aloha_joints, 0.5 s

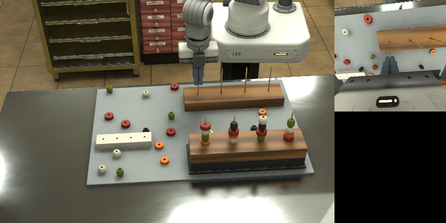R joints 24 17 121 2 40 -32, 464 -175 1024, 5 1 -100, -10 100 0, 3. Torso joints 554. Camera 1651 -162 1930, -75 -7 -65, -6 100 -4
[0.421, 0.297, 2.106, 0.040, 0.694, -0.551, 0.03, 0.554]

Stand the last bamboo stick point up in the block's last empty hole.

[0.454, 0.273, 2.198, 0.045, 0.628, -0.589, 0.00, 0.554]
